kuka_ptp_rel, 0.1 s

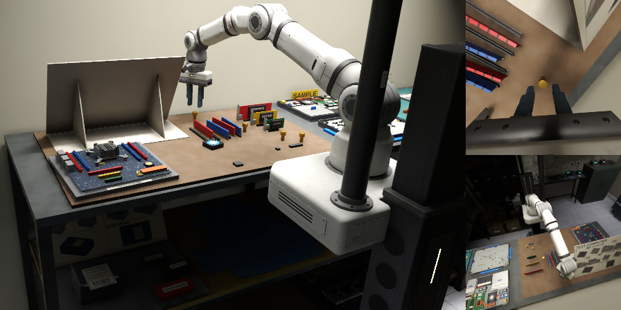R joints -8 64 49 0 66 -118, 785 101 927, 0 0 -100, 81 59 0, 30. Torso joints 554. Base. Camera -696 832 1430, 78 -48 -39, -50 -86 6

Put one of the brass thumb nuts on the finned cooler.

PTP_REL {A1 0.00, A2 0.34, A3 -0.03, A4 0.00, A5 -0.32, A6 -1.50}
